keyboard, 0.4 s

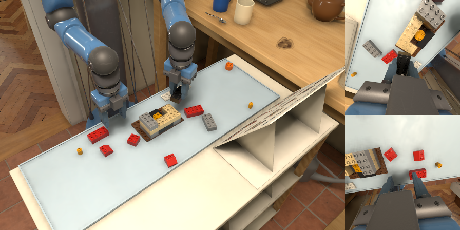R -165 709 630, 1 100 0, -78 1 -63, 52. L 40 692 734, 0 100 0, -88 0 48, 30. Base. Camera 804, 2 74 67, 100 -3 0

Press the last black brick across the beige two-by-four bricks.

R> a52 f35 s7 q1 z22 L> a44 f6 s60 e19 x29
